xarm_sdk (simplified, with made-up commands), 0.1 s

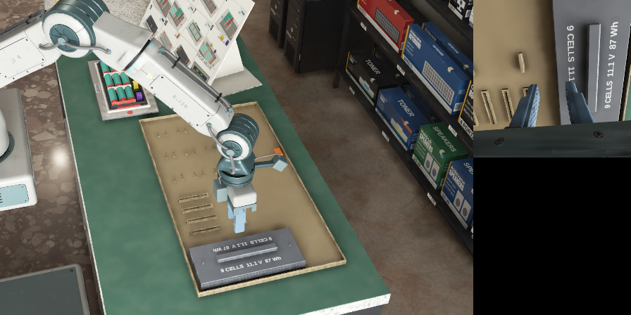R 560 -355 69, 3 0 -100, 1 -100 0, 32. Base. Camera 219 -1300 1105, 25 71 -65, 95 -30 4
arm.set_servo_cartesian([559.8, -355.4, 69.1, 179.9, -1.6, 0.4])
arm.set_gripper_position(245)
base.move(0.0, 0.0, 0.0)

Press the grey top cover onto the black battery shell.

arm.set_servo_cartesian([567.1, -399.1, 66.0, 179.7, -0.9, 0.4])
base.move(0.1, 0.0, 0.0)
